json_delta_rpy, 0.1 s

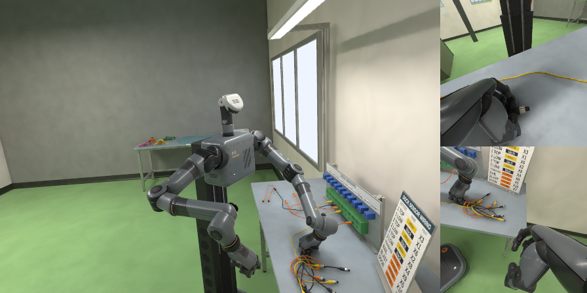R 420 -451 194, -37 17 -91, 89 34 -30, 12, tips 17 26 108, 26 66 109, 6 44 75, -13 41 67. L 467 60 0, -3 45 -89, 86 47 20, 1, tips 17 -32 107, 25 -55 108, 6 -44 74, -13 -41 65. Base. Camera 946 -1154 849, -62 75 -22, 78 62 -9

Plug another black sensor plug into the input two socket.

{"right": {"grip": 0.13}, "left": {"position": {"x": -0.2, "y": 0.5, "z": 6.0}, "rotation": {"roll": -0.3, "pitch": 0.1, "yaw": 0.4}, "grip": 0.00, "middle": {"middle_x": 0.0, "middle_y": -0.1, "middle_z": -1.1}, "ring": {"ring_x": 0.0, "ring_y": 0.0, "ring_z": -1.3}}}
